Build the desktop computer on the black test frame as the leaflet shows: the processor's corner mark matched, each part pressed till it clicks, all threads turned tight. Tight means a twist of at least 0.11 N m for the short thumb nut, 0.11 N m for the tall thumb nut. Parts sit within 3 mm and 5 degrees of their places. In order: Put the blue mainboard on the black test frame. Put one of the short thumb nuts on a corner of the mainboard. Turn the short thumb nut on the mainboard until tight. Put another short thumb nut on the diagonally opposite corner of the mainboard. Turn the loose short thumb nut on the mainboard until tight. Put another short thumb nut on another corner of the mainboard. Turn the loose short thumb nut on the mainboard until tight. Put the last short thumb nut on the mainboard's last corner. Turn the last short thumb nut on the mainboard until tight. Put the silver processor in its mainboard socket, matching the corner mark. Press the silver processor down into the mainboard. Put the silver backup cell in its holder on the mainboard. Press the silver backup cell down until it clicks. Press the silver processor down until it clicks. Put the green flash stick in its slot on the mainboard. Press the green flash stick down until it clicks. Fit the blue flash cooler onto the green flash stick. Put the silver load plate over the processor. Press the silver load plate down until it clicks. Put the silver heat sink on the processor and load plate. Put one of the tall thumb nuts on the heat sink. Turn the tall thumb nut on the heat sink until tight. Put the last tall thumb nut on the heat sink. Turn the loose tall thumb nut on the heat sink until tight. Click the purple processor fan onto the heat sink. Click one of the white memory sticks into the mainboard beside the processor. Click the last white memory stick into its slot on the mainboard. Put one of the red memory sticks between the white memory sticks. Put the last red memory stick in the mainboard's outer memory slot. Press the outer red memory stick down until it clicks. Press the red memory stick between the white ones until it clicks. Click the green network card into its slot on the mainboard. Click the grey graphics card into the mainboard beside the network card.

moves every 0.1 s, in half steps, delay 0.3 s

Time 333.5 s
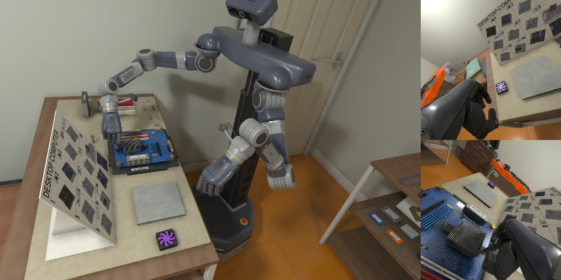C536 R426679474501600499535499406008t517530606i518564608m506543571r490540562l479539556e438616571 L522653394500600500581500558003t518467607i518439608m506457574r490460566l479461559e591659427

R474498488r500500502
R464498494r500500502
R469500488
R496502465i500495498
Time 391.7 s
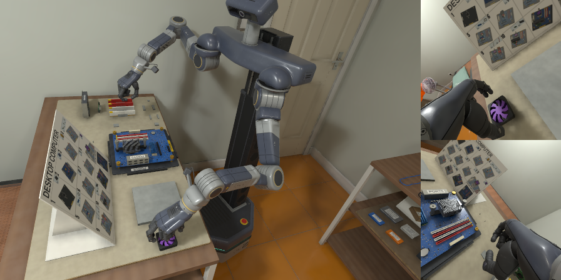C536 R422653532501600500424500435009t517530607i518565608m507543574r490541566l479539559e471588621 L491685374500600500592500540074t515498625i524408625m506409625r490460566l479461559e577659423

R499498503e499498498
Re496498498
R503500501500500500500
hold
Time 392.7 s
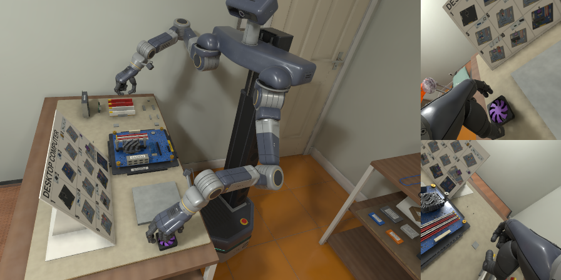C536 R418653537500600500419500442009t517530607i518565608m507543574r490541566l479539559e474589623 L491685374500600500592500540074t515498625i524408625m506409625r490460566l479461559e577659423

L501520502
L501522502
L503522501
L503516501
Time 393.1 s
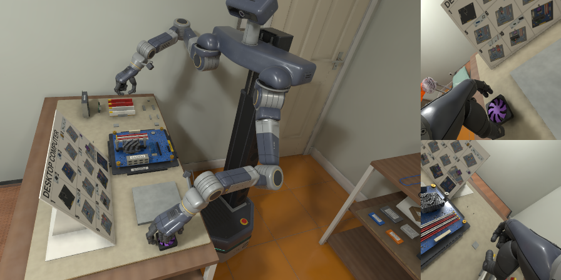C536 R418653537500600500419500442009t517530607i518565608m507543574r490541566l479539559e474589623 L491688374500600500592500540074t515498625i524408625m506409625r490460566l479461559e577660424

L503510501
hold
Lm500499500
L500500500
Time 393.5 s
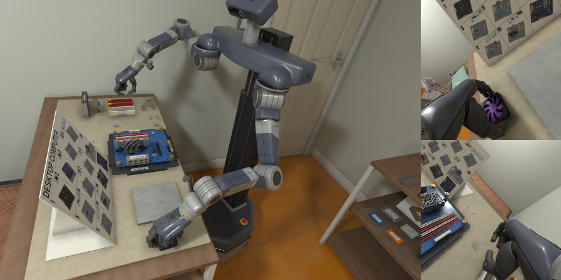C536 R418653537500600500419500442009t517530607i518565608m507543574r490541566l479539559e474589623 L491692374500600500592500540074t515498625i524408625m506409625r490460566l479461559e577661426

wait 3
Lt500497499i500506500m500505500
hold
Lt500497500i500506500m500505500
L503500501t500494500i500506500m500505500
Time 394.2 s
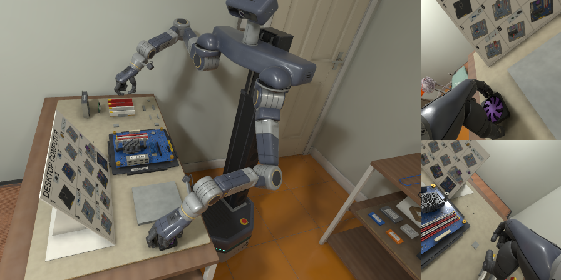C536 R418653537500600500419500442009t517530607i518565608m507543574r490541566l479539559e474589623 L491692374500600500592500540074t515498625i524409625m506410625r490460566l479461559e577661426

Li500506500m500505500
Lt500495500i500505500m500505500
Lt499500500i500501500m500505500
Lm500505500
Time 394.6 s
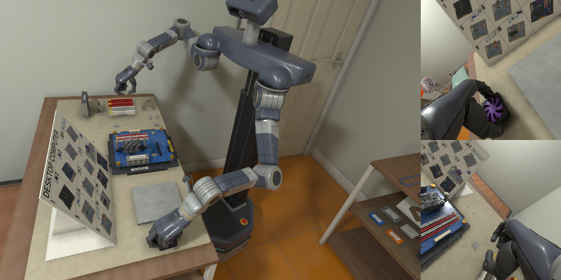C536 R418653537500600500419500442009t517530607i518565608m507543574r490541566l479539559e474589623 L491692374500600500592500540061t515492624i524417625m506414625r490460566l479461559e577661426

Lm500505500
Lm500505500
Lt501491500i499504500m500503500
Lt502474497i499512499m500510498r500499498l500500498
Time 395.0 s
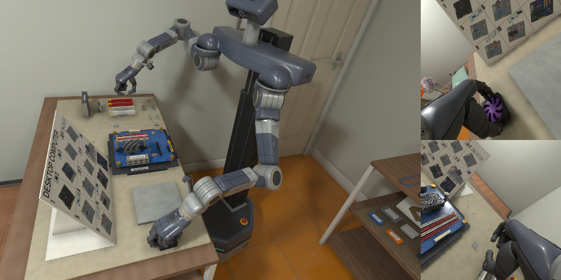C536 R418653537500600500419500442009t517530607i518565608m507543574r490541566l479539559e474589623 L491692374500600500592500540058t514492624i524419625m506419625r490460566l479461559e577661426

Lt503459491i498519497m500518495r500500497
Lt503457489i498522496m499521494l501500497
L501494502t504457487i498524495m499523493r500500497
L501482502r500500497l501499498
L496464509500504500500r500500497l500500498
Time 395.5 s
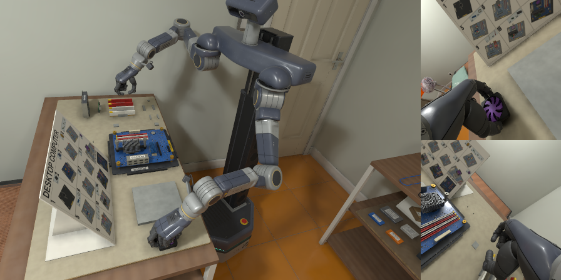C536 R418653537500600500419500442009t517530607i518565608m507543574r490541566l479539559e474589623 L491692374500600500592500540054t514488624i523420625m506419625r490460563l479461557e577661426

L488444526500512500500r500500497l500500498
L474444550500524500500
L462458577500534500500r500499497l500499498e489488486
L453472593500540500500e484492489
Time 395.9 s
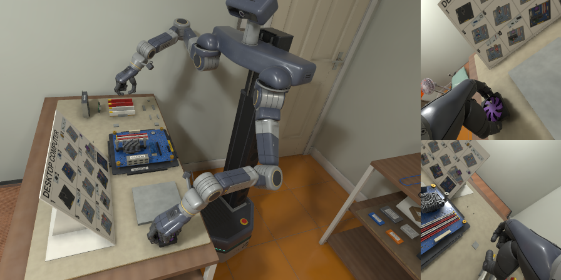C536 R418653537500600500419500442009t517530607i518565608m507543574r490541566l479539559e474589623 L490685376500600500593500536053t515488624i524420625m506420625r491460560l479461554e576659424

L451478597500544500500e475492489
L449478598501546502500r499499499l500499499e468490489
L449478598501544502500e462486488
L449478598500544500500
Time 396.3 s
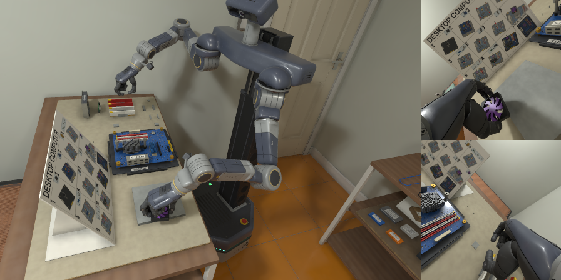C536 R418653537500600500419500442009t517530607i518565608m507543574r490541566l479539559e474589623 L480678395500600500600500508053t515488624i524420625m506420625r491459557l479460552e572657421

L449478598500544500500r500499499l500499499
L450478600503544501500
L449478598503544501500
L451478597500544500500
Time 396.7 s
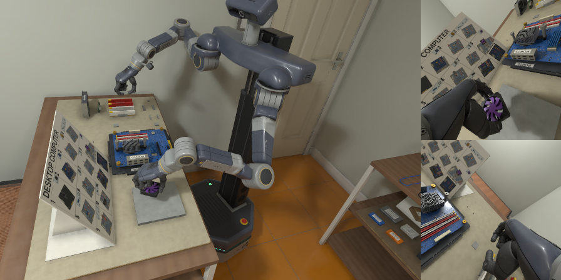C536 R418653537500600500419500442009t517530607i518565608m507543574r490541566l479539559e474589623 L469673417500600499596500473053t515488624i524420625m506420625r490458557l478458551e562654419

L451478597500544500500e429466498
L451478597501544502500e426464505
L449478598501544502500e420464515
L450478600501544502500e417464524
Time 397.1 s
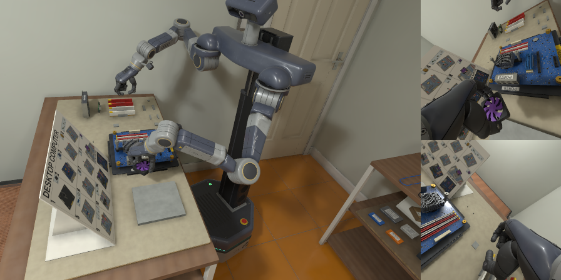C536 R418653537500600500419500442009t517530607i518565608m507543574r490541566l479539559e474589623 L458669439501600500582499443053t515488624i524420625m506420625r490458556l478458551e547648418

L452478599501544502500e415460533
L453482593501544502500
L456488590501540502500
L464508573500532500500
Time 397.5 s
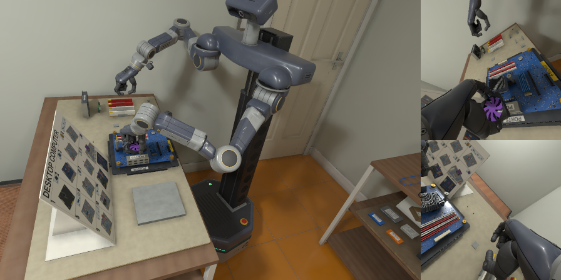C536 R418653537500600500419500442009t517530607i518565608m507543574r490541566l479539559e474589623 L446664462500600500558500418053t515488624i524420625m506420625r490458556l478458551e529639423

L478538546500522500500
L490548522501510502500
L500536507501504502500t503457487r500499500
L503518501
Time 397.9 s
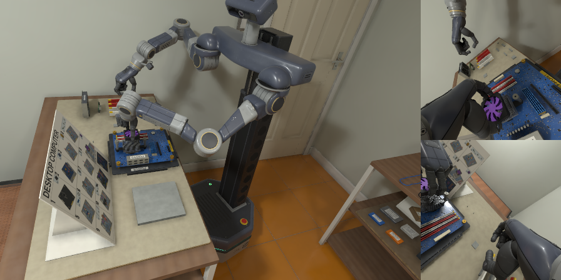C536 R418653538500600500419500442009t517530607i518565608m507543574r490541566l479539559e474589623 L438667478501600500535500406053t515488624i524420625m506420625r490458556l478458551e516634434

hold
L503500501
hold
hold
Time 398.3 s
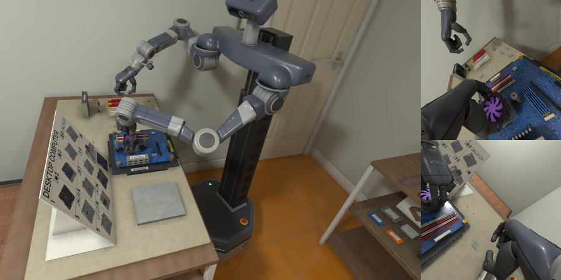C536 R418653537500600500419500442009t517530607i518565608m507543574r490541566l479539559e474588623 L438672479500600501534501406053t514488624i524420625m506420625r490457556l478458551e516636436

L503498498
hold
hold
hold
L502500499500498500500
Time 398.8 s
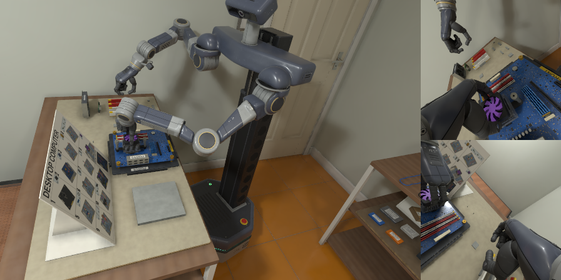C536 R418653537500600500419500442009t517530607i518565608m507543574r490541566l479539559e474589623 L438672479500600501534501406053t514488624i524420625m506420625r490457556l478458551e517637436

L502502499500496500500
L502506499
L503508498498498501500
L503506498
L502504499
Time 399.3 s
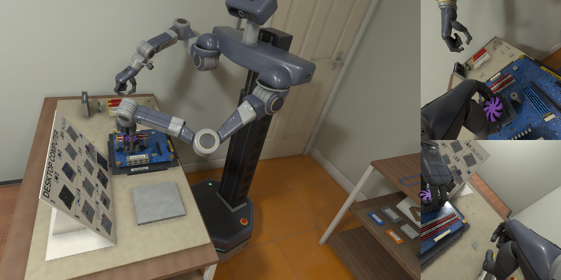C536 R418653537500600500419500442009t517530607i518565608m507543574r490541566l479539559e474589623 L438673478500600501535501407053t514488624i524420625m506420625r490457556l478458551e517637436

hold
hold
hold
hold
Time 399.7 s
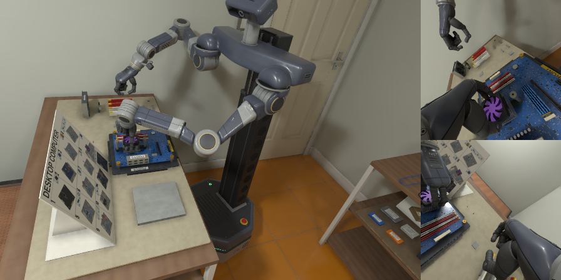C536 R418653537500600500419500442009t517530607i518565608m507543574r490541566l479539559e474589623 L437674478500600500536500407053t514488624i524420625m506420625r490457556l478458551e517638436

hold
L503502498t505447480i498529493m499528490
L503508498t506445478i498531492m499529489
L503516498m499530489
L505524497500500500500i497531492
L504528495
L504530495t507444477i496530492m499529490
L504530495
L504528495
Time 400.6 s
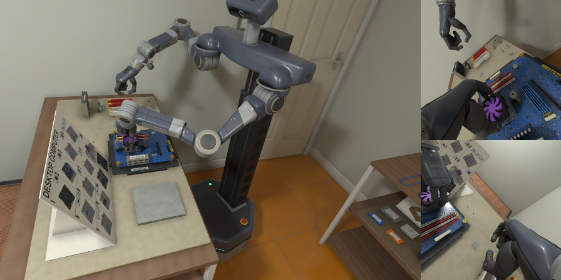C536 R419653537500600500419500442009t517530607i518565608m507543574r490541566l479539559e474589623 L438675478499600501536501407053t514488624i525420625m506420625r490457556l478458551e517638436

L502518496
L502508496e500496496
L503502498
L502496499
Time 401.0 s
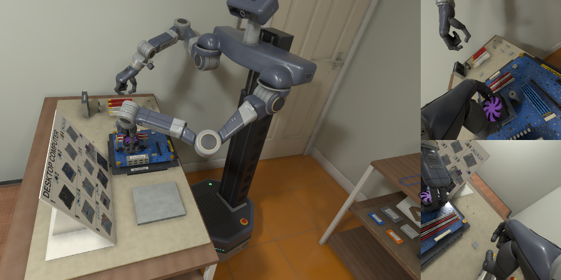C536 R419653537500600500419500442009t517530607i518565608m507543574r490541566l479539559e474589623 L438675478499600500536501407053t514488624i523420625m506420625r490457556l478458551e517638436

L502494499
hold
hold
hold
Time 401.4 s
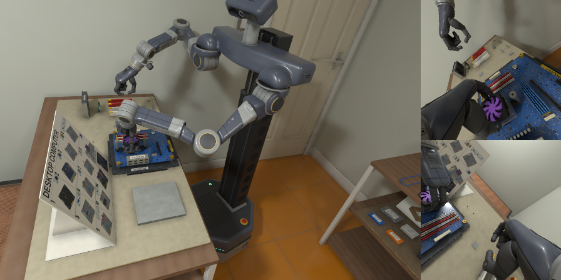C536 R418653537500600500419500442009t517530607i518565608m507543574r490541566l479539559e474589623 L438675478500600500536500407053t514488624i523420625m506420625r490457556l478458551e517637435

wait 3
Lt503469494i499516498m500515497
Lt500501500i500501500m500501500
Lt500501500i500499500m500499500
Lt500502500i500498500m500498500
Lt500502500i499497500m500497500
L503498498t500508499i500492500m500493500r500501502l500501501
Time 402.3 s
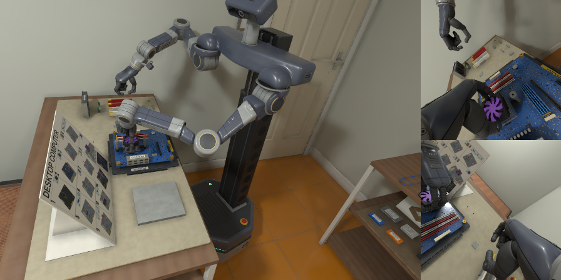C536 R418653537500600500419500442009t517530607i518565608m507543574r490541566l479539559e474588623 L437674478500600500536500407057t514491624i524419625m506418626r490457556l478458551e517637435

Li500490500m500490500r500502504l501502505
Lt501504500i500494500m500495500r500501503l500501503
L503496501t501499501i500501500m500501500r500501506l500502505
L503492501t501497501l500501504
